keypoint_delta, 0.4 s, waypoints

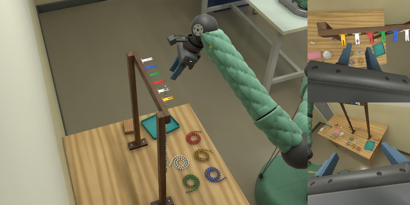R 308 724 1789, -41 54 -73, -86 4 51, 110. L 47 851 1035, -47 88 0, -3 -1 100, 36. Camera 1532, -2 69 72, 100 3 0

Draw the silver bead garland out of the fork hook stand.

R503499500499501500499500500 L488504502510507494514505494
